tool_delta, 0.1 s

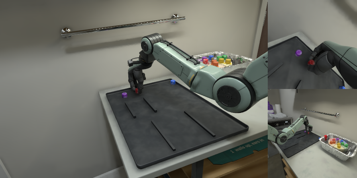R -16 352 773, 0 100 0, -47 0 88, 18, tips 19 39 148, 30 76 150, 8 76 149, -13 49 72. Camera 386, -4 41 91, 99 10 0

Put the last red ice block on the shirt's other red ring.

R468495486500500500485t501506499i500498499m500497499r500501497
